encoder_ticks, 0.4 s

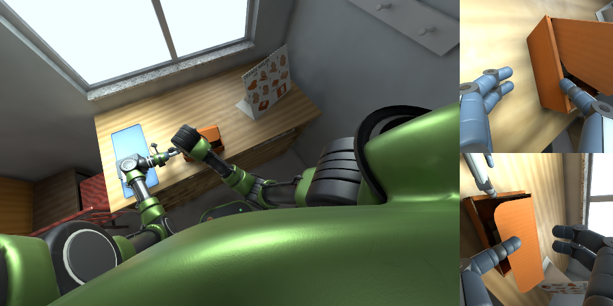R joints -43 8 116 -4 -114 38, 496 69 1005, 77 8 -64, 64 -2 77, 40, tips 0 -29 130, 12 28 131, -12 28 131. L joints 20 1 85 76 -97 50, 528 176 846, 49 -53 -69, -26 -84 47, 66, tips 0 42 145, 12 -41 146, -12 -40 147. Torso joints 662. Base. Camera 87 -17 1645, 39 -12 -91, -29 -96 0
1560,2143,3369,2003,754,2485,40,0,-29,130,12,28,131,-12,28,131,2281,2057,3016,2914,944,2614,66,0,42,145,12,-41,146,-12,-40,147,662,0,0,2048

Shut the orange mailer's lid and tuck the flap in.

1570,2161,3328,2006,756,2477,39,0,-29,130,12,28,131,-12,28,131,2273,2055,3013,2895,956,2608,51,0,30,145,12,-42,146,-12,-40,147,661,0,0,2048
